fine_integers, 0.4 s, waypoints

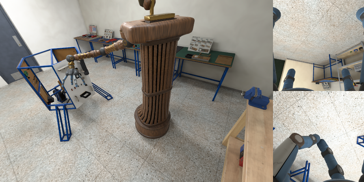R 454 -168 940, 0 -1 -100, 71 70 0, 0, tips 0 -9 178, 131 0 169, 0 8 178, -131 0 169. L 137 924 1069, -39 19 -90, 26 -91 -31, 195, tips 0 110 179, 110 0 179, 0 -110 179, -110 0 179. Base. Camera -1137 616 1759, 75 -25 -61, -37 -93 -7
45424,-16846,93967,12079,28984,-89,0,0,-855,17828,13140,30,16855,13,795,17836,-13115,-3,16853,13697,92381,106892,-27949,-4704,5324,19540,0,10976,17883,10982,0,17879,-1,-10984,17879,-10983,0,17879,0,0,0

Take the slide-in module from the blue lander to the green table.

45481,-17026,93908,12085,28993,-46,0,0,-642,17743,13149,30,16847,11,438,17665,-13123,-3,16846,13786,92205,107050,-27906,-4698,5338,19540,0,10976,17882,10985,0,17878,0,-10984,17878,-10985,0,17878,-570,2370,300
